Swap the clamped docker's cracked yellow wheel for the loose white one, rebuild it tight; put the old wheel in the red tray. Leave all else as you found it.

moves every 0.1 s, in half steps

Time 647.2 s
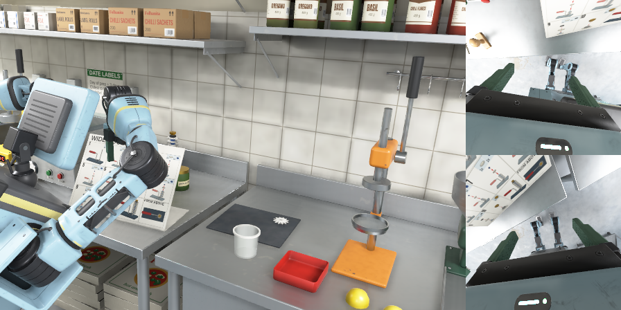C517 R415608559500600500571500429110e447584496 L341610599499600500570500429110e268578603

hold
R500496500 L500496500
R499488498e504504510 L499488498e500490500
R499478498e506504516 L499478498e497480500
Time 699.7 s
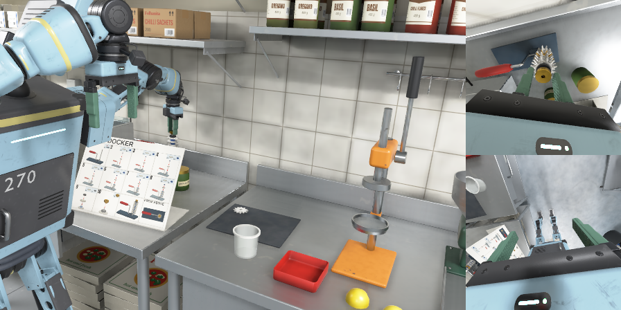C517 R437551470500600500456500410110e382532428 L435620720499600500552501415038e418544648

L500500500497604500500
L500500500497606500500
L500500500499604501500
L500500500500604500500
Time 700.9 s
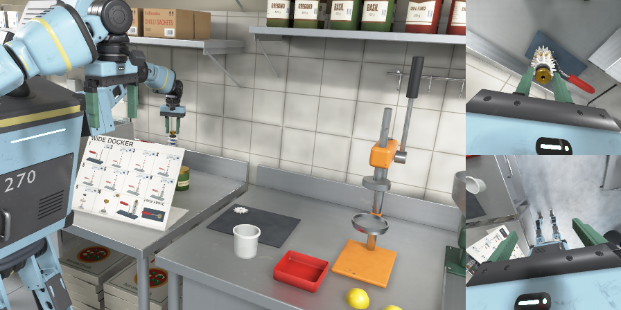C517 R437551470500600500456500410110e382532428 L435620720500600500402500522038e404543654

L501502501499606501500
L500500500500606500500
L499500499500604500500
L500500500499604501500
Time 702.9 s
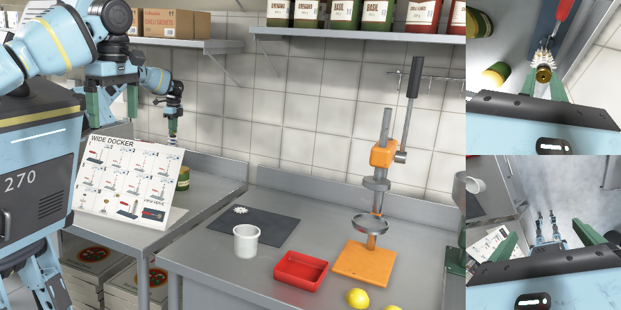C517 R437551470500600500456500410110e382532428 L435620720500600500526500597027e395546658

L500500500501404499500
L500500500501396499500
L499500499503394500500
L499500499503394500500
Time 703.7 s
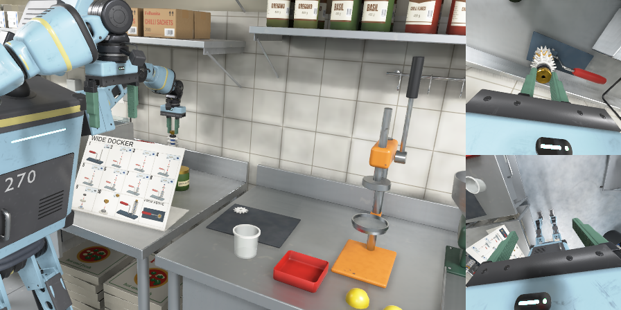C517 R437551470500600500456500410110e382532428 L435620720500600500403500525027e403543654

L499498499503394500500
L499498499503394500500
L499498499501394501500
L499498499500394500500
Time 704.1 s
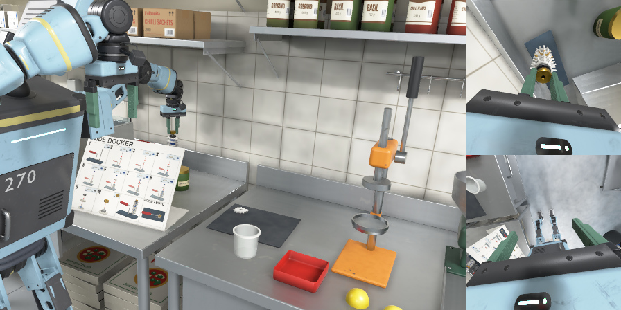C517 R437551470500600500456500410110e382532428 L435620720500600500414500448027e408542652

L499498499501394499500
L499498499503394500500
L499498499503394500500
L499498499503394500500
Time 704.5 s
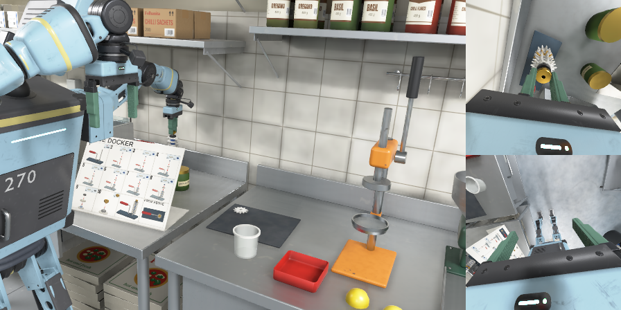C517 R437551470500600500456500410110e382532428 L435620720500600500477500403027e413543650

L499496499501394499500
L499496499503394500500
L500498500503398500500
L500500500500416500500
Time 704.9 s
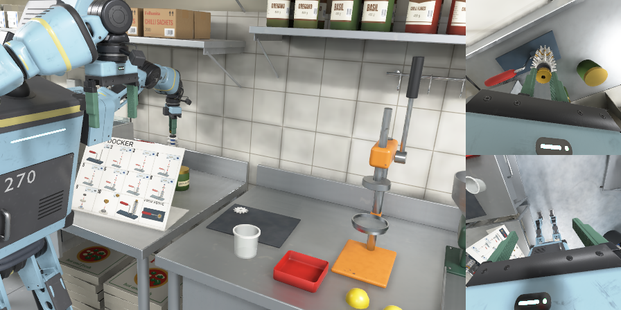C517 R437551469500600500456500410110e382532428 L435620720499600501551501414027e417544648

L500500500500440500500
L500496500500468500500
L500494500
hold
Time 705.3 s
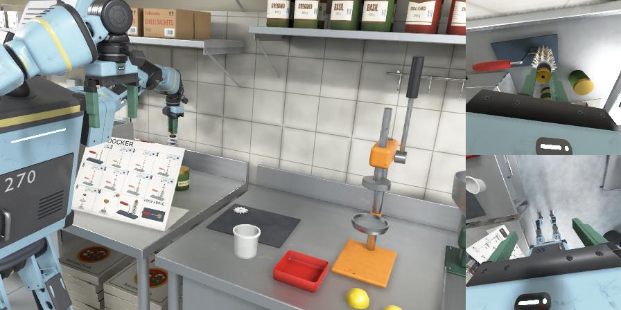C517 R437551470500600500456500410110e382532428 L435619720499600500568501426027e419544648

hold
hold
L501488499
L506478494499502499500
L527480482499508499500
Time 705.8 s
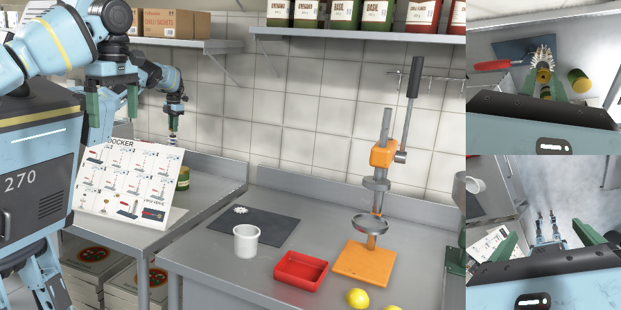C517 R437551470500600500456500410110e382532428 L436616719500600500567500425027e419543647

L551490467500516500500
L568504455500524500500
L574520453499526499500
L568544458500528500500
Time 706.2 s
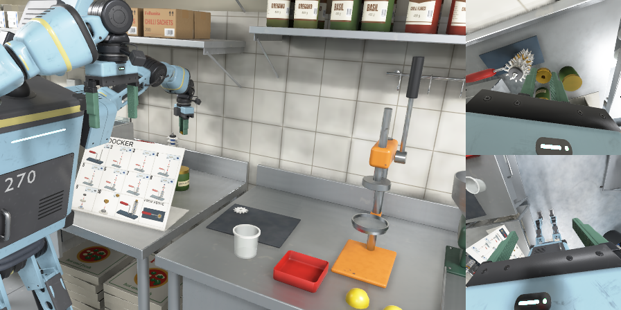C517 R437551469500600500456500410110e382532428 L451619710500600500552500415027e424541642

L558564462500528500500
L554576467499528499500
L551580467500528497500e525534497
L548582469501526499500
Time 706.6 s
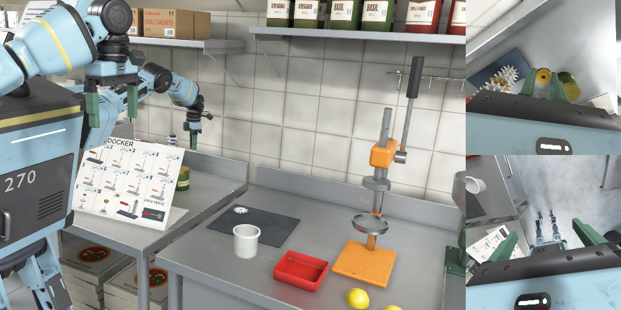C517 R437551470500600500456500410110e382532428 L462636702500600500533500406027e429546641

L543584472500524500500
L533586482499520499500
L520592489500516497500
L507584496501512499500
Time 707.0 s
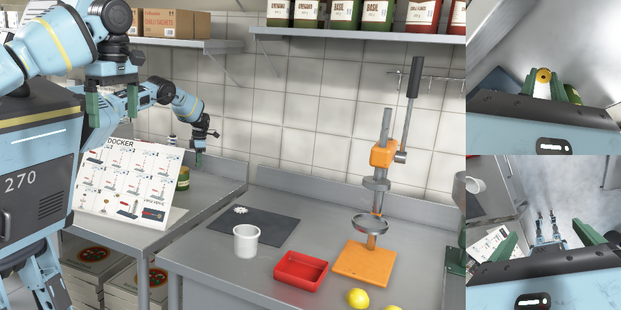C517 R437551470500600500456500410110e382532428 L468655699500600500520499402027e432558643

L501568499501508499500
L500548500500504500500
L500530500500502500500
L500512500
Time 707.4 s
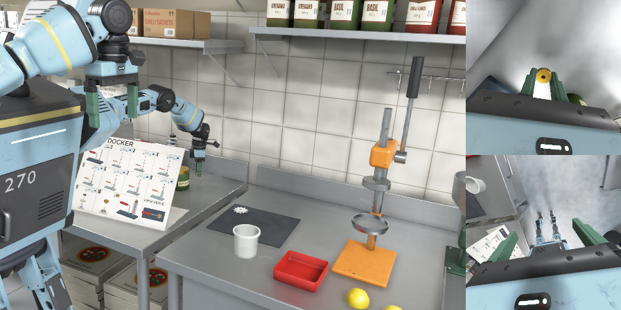C517 R437551470500600500456500410110e382532428 L468665699500600500517500401027e432567646

hold
hold
hold
L500510500
L500518500
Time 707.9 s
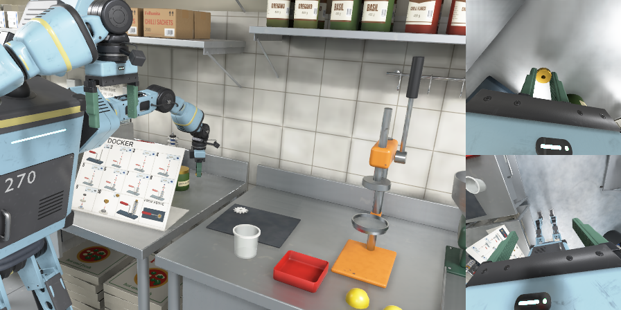C517 R437551470500600500456500410110e382532428 L469665698500600500517500401027e432567646

L499522501
L500520500
L499514501
L499508501
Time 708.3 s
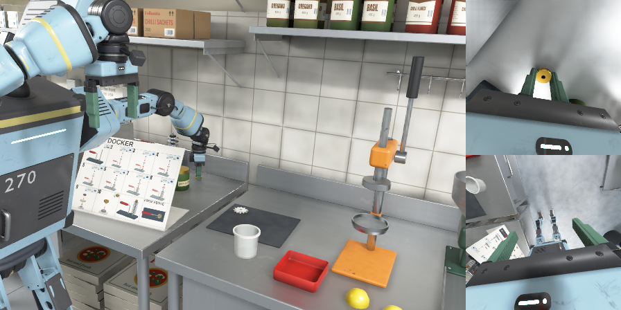C517 R437551470500600500456500410110e382532428 L468669699500600500517500401027e431571647

L500504500
hold
hold
L501502499500500500519
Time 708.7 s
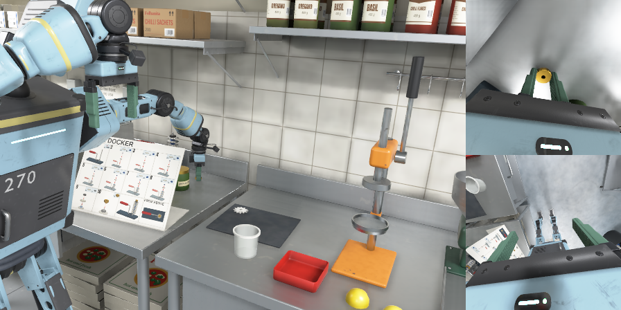C517 R437551470500600500456500410110e382532428 L468670699500600500517500401027e431571647

hold
hold
hold
hold
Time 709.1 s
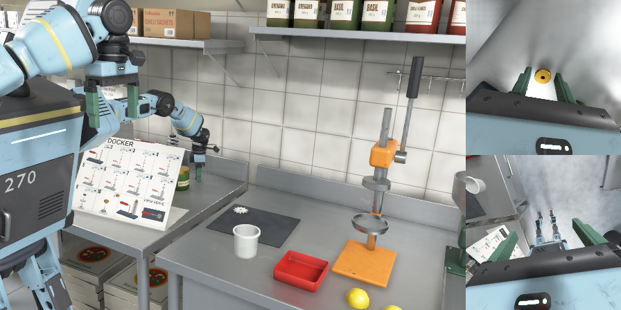C517 R437551470500600500456500410110e382532428 L469670699500600500516500401046e431571647

L500490500
L500474500500502500500
L501448499500504500500
L500426500500506500500
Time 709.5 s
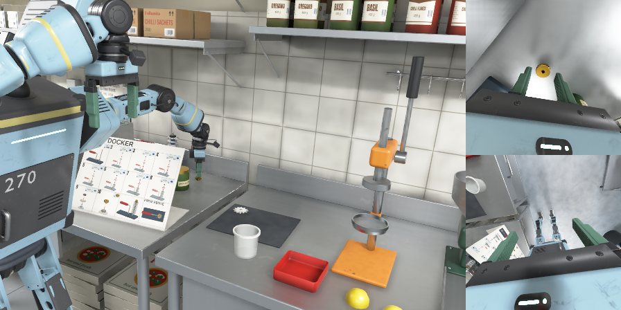C517 R437551470500600500456500410110e382532428 L469662699500600500515500401046e432566646

L496410501500508500500
L489404506500510500528
L481404513499512501500
L472408520499512501500
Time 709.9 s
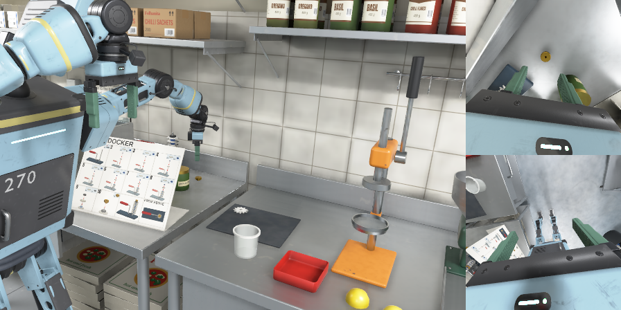C517 R437551469500600500456500410110e382532428 L466641701501600500507500400069e431552643

L460412525500514500500
L454414528500516500500
L453416529500516503500
L450418532500516503500
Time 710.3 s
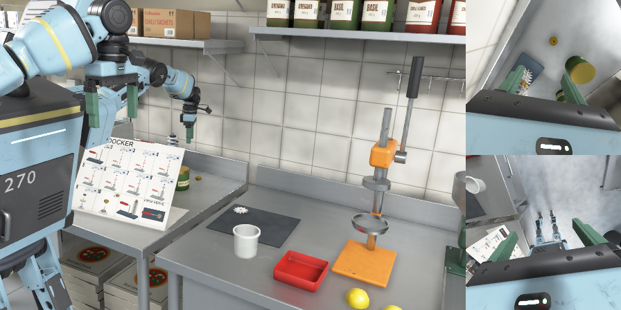C517 R437551470500600500456500410110e382532428 L456623707500600500495500400074e425541642

L446430536500516500500
L439446540500516500500
L427470546500516503500
L423490550500516503500
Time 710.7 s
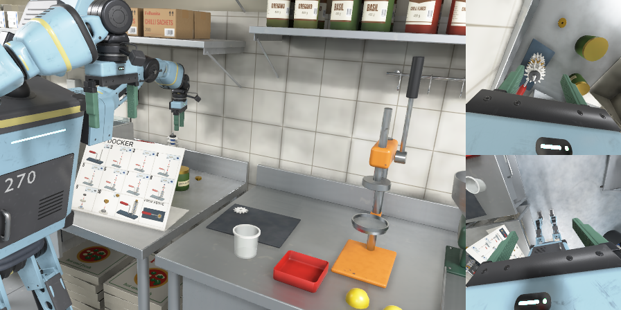C517 R437551469500600500456500410110e382532428 L441613716500600500483500401074e417538645

L445520535500512500500
L470540518500506500500
L489550508
L497552503
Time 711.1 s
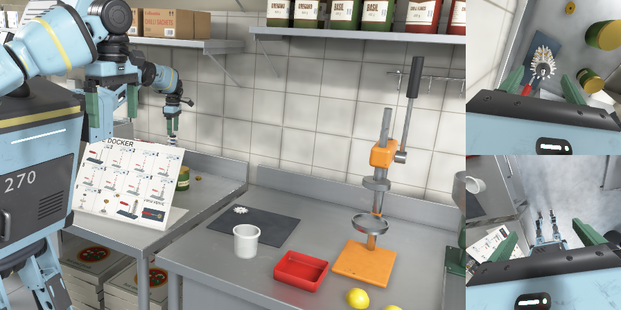C517 R437551470500600500456500410110e382532428 L435621720500600500479500402074e413543650

L500552500
L501550499
L500546500
L500540500
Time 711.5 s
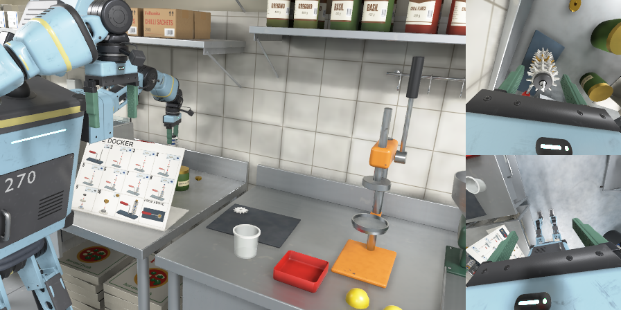C517 R437551470500600500456500410110e382532428 L435631720500600500479500402074e414547652

L500530500
L500520500
L500510500
hold
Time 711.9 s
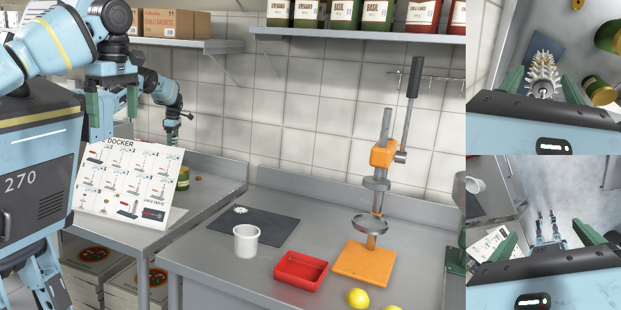C517 R437551470500600500456500410110e382532428 L435635720500600500479500402074e414550653

hold
L500500500500500500460
L500500500500500500460
L500500500500500500460
L500500500500500500460
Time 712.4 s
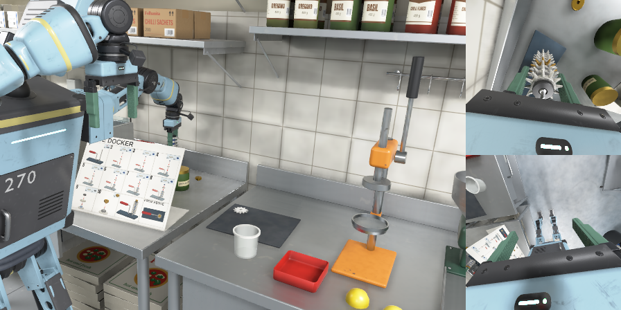C517 R437551470500600500456500410110e382532428 L435635720500600500479500402056e414550653

L500500500500500500490
L500500500500500500490
L500500500500500500490
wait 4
L500492500
L500480500
L500462500
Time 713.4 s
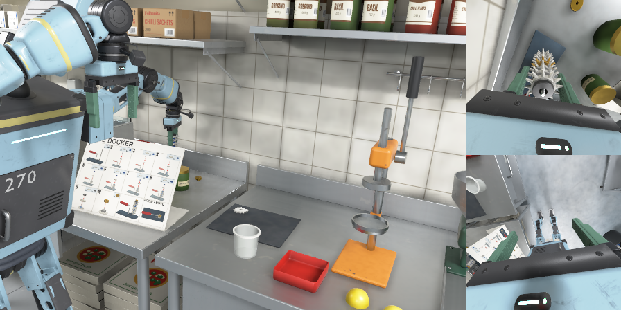C517 R437551470500600500456500410110e382532428 L435632720500600500479500402056e414549652

L500446500
L500432500
L501424499
L510432490
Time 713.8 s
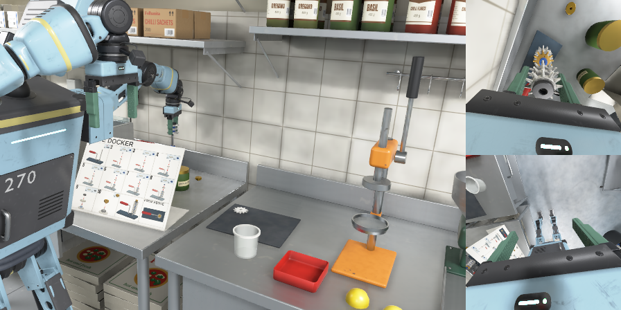C517 R437551470500600500456500410110e382532428 L436618720500600500479500402056e413542650

L521448482
L540472466
L556492457
L560508452
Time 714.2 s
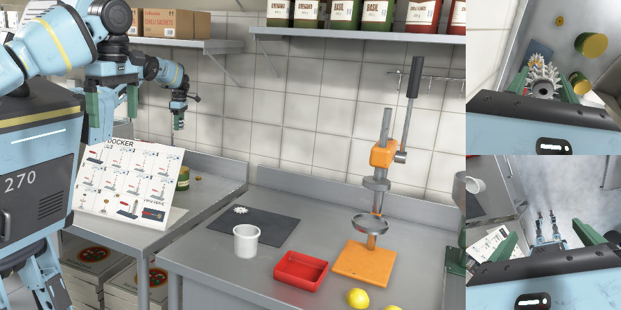C517 R437551470500600500456500410110e382532428 L445613712500600500479500402056e416536644

L558516451
L556526454
L553534457
L554540458
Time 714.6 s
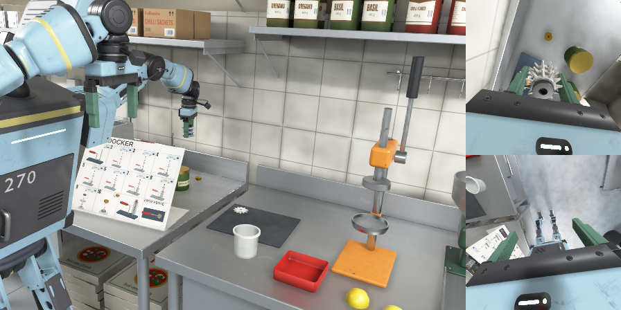C517 R437551470500600500456500410110e382532428 L457619702500600500479500402056e423535640

L554542458
L553544457
L553542457
L553540457
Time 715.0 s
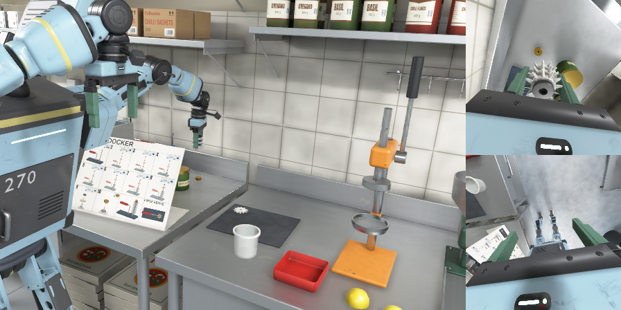C517 R437551470500600500456500410110e382532428 L469629693500600500479500402056e429539636

L551542458
L551542458
L554542458
L551542458
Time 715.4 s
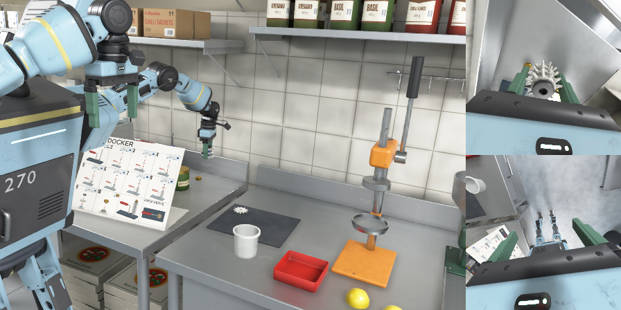C517 R437551470500600500456500410110e382532428 L480638683499600500479500402056e436544633

L548546461
L541550468
L530556476
L520564486
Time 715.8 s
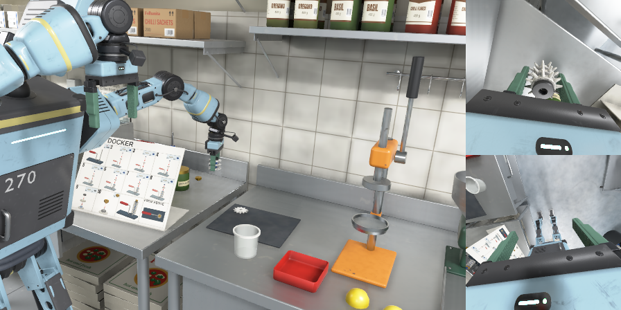C517 R437551470500600500456500410110e382532428 L488650677499600500479500402056e442552631

L510572493
L503566497
L500554500
L500538500
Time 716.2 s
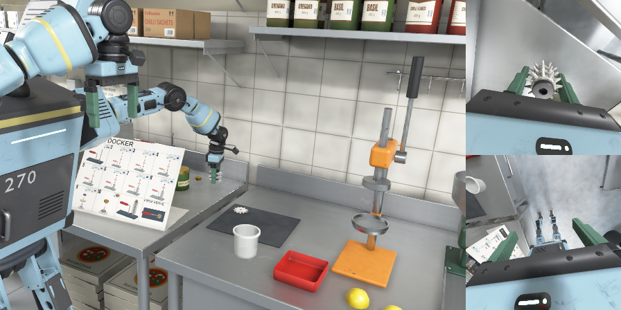C517 R437551470500600500456500410110e382532428 L488663676499600500479500402056e444562633

L499522501
L500510500
hold
hold
hold
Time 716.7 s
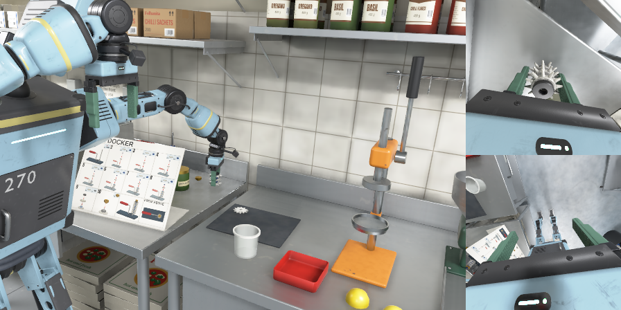C517 R437551470500600500456500410110e382532428 L489665676500600500479500402056e444565633

L500508500
L500516503
L500518503
L501516501
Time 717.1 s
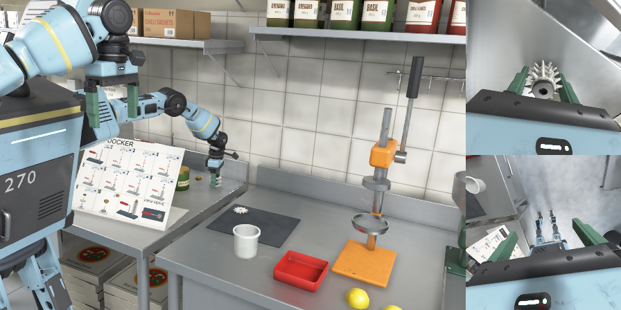C517 R437551470500600500456500410110e382532428 L489669677499600500479500402056e444567634

L503514500
L500510500
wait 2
L500500500
hold
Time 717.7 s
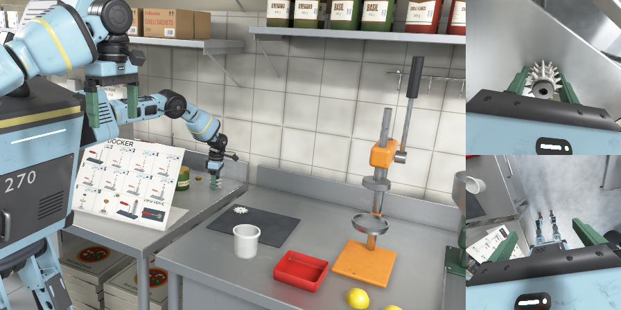C517 R437551470500600500456500410110e382532428 L489670677500600500479500402056e444569634

L500500500500500500518
hold
hold
hold
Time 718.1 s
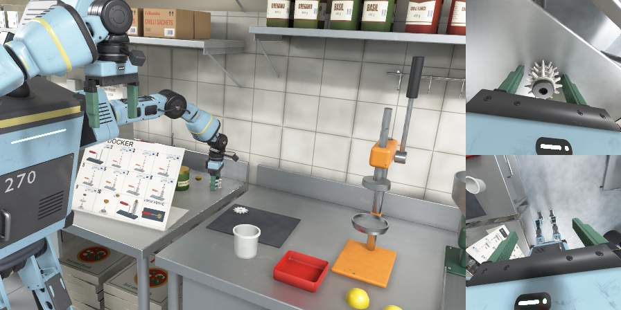C517 R437551470500600500456500410110e382532428 L489670677500600500479500402074e444569634

L500498500
L500488500
L501472499
L501444499
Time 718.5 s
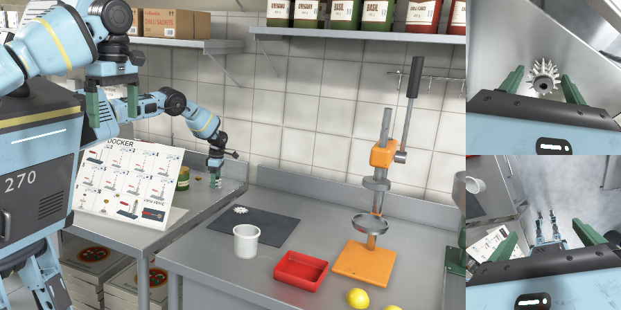C517 R437551470500600500456500410110e382532428 L489666677500600500479500402074e444567634

L499420499e497436486
L491408506e492428483
L483406514
L469416525
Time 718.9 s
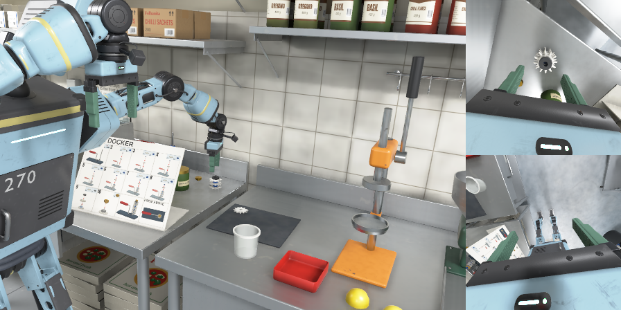C517 R437551469500600500456500410110e382532428 L486646679500600500479500402074e442552631

L453426538
L440436548
L432440553
L429444556
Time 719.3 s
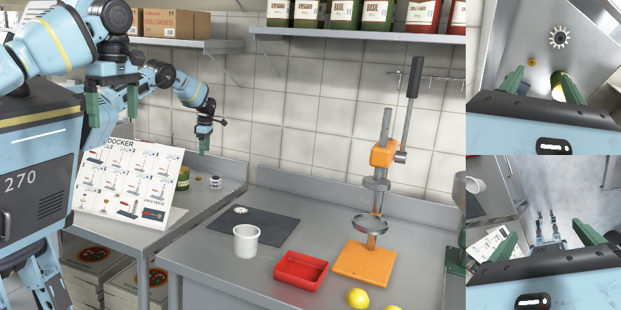C517 R437551470500600500456500410110e382532428 L473632689500600500479500402074e434542634

L429444556
L429444556
L427442557
L429444559
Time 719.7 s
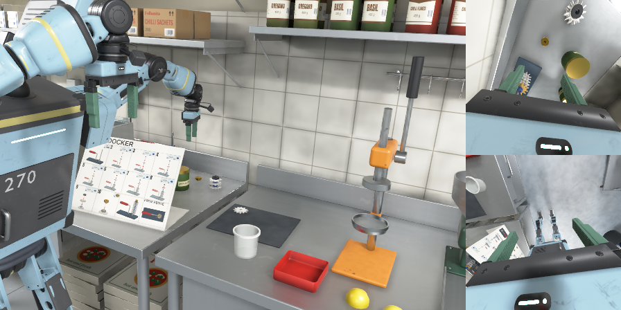C517 R437551470500600500456500410110e382532428 L457619702500600500479500402074e425536639

L429450559
L424464560
L422478563
L429500556
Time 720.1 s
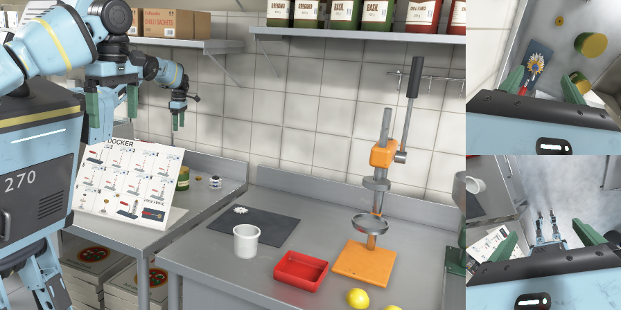C517 R437551470500600500456500410110e382532428 L441612715501600500479500402074e416537645

L442520546
L466538528
L490550510
L501556501
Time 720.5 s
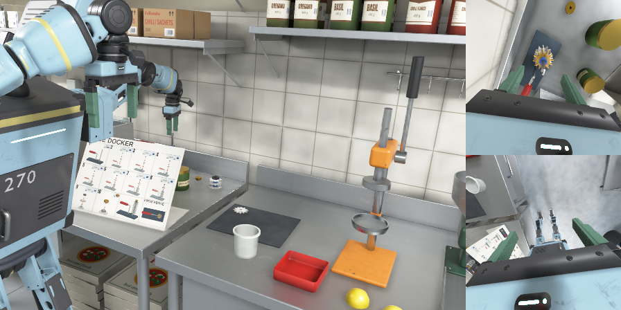C517 R437551470500600500456500410110e382532428 L435621720501600500479500402074e413542650

L501556499
L500554500
L500552500
L500550500
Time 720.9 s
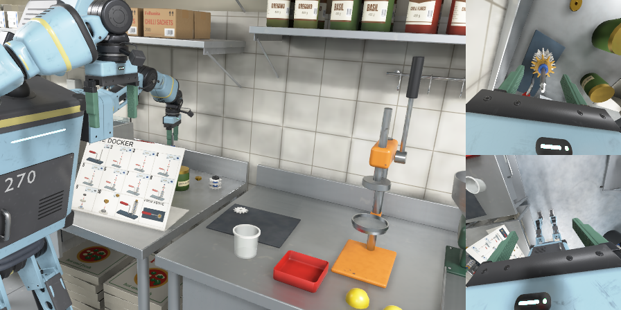C517 R437551470500600500456500410110e382532428 L435633720500600500479500402074e414548652

L500544500
L500532500
L500520500
L500510500
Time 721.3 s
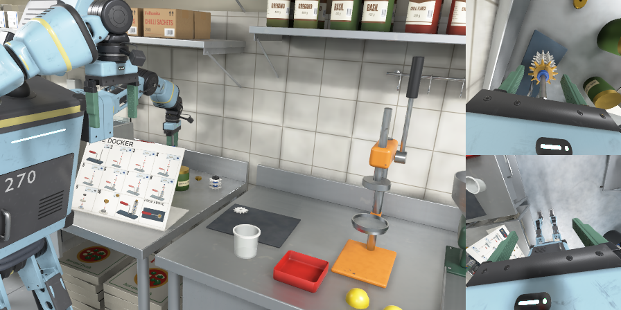C517 R437551470500600500456500410110e382532428 L435639720500600500479500402074e414552653

hold
hold
L500500500500500500460
L500500500500500500460
L500500500500500500460
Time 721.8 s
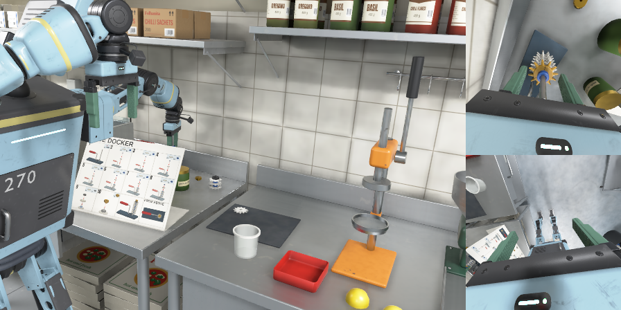C517 R437551470500600500456500410110e382532428 L435639720500600500479500402057e414552653

L500500500500500500460
L500500500500500500490
L500500500500500500490
L500500500500500500490
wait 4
L500492500
L500480500
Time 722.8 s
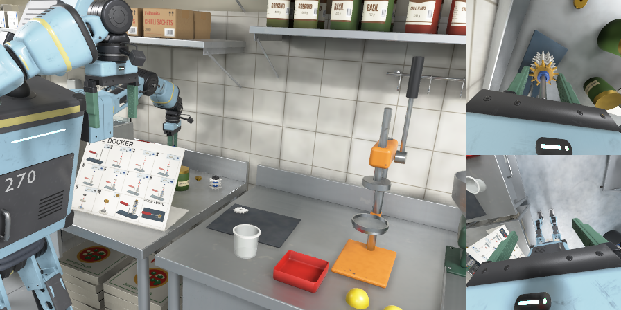C517 R437551470500600500456500410110e382532428 L435639720500600500479500402056e414552653

L500462500
L500446500500502500500
L500428500
L500418500
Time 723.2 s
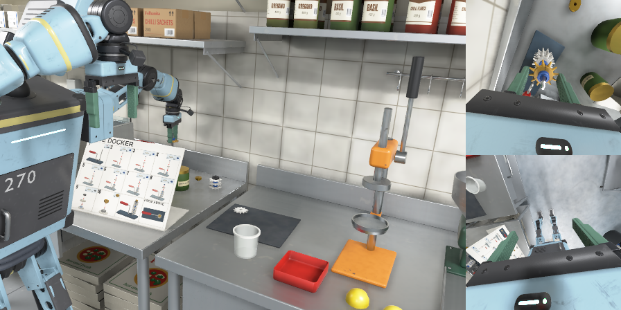C517 R437551470500600500456500410110e382532428 L435628720501600500478500402056e413546651

L504420496499500501500
L511434489499502501500
L533468473
L551504458500502500500
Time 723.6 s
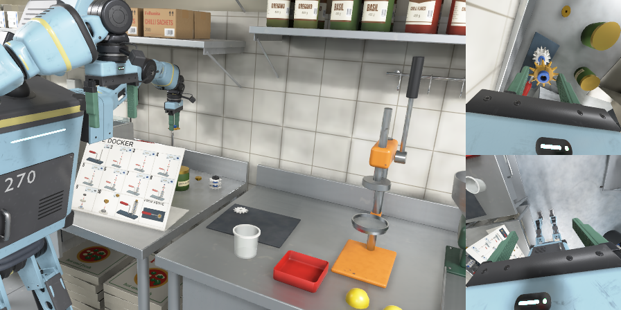C517 R436551470500600500456500410110e382532428 L438614717500600500477500403056e414539647

L563522450500502500500
L564528445500502500500
L564530445500502500500
L564530445499502499500
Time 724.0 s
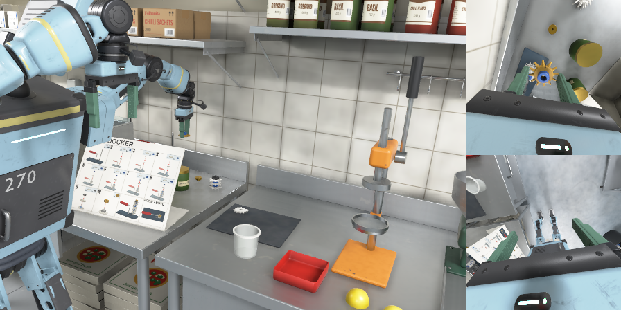C517 R437551470500600500456500410110e382532428 L452620706499600500476500403056e421537642

L564528445499504499500
L566528444
L566528444
L563528444500502500500
